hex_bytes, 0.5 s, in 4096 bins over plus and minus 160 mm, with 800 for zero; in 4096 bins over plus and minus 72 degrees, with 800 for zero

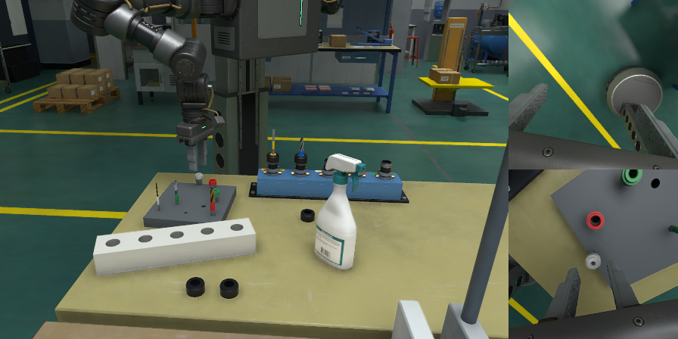R -152 413 1003, 0 100 0, -44 0 -90, 34. L 648 62 1520, 0 100 0, -79 0 -61, 110. Base. Camera 503, 0 39 92, 100 0 0

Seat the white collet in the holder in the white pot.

80F80593A800800800AFB800800800800800800000800800800
